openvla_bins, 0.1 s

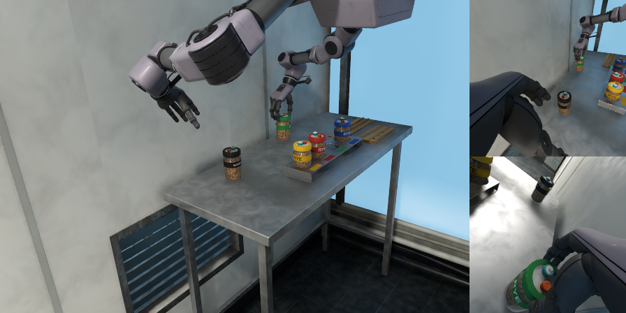R 215 -183 1838, 7 92 40, -78 30 -55, 62, tips 15 8 124, 24 84 126, 5 85 125, -11 40 66, -27 37 59. L -117 -111 1208, 55 73 42, 16 40 -90, 86, tips 15 4 124, 25 -97 126, 5 -97 126, -15 -98 122, -38 -95 107. Base. Camera 687, -7 -92 -39

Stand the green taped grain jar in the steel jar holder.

128 128 128 128 128 128 116 129 140 124 128 122 127 128 122 127 128 128 127 128 128 127 128 128 128 128 128 128 230 128 128 128 128 128 128 128 128 128 128 128 128 128 128 128 128 128 128
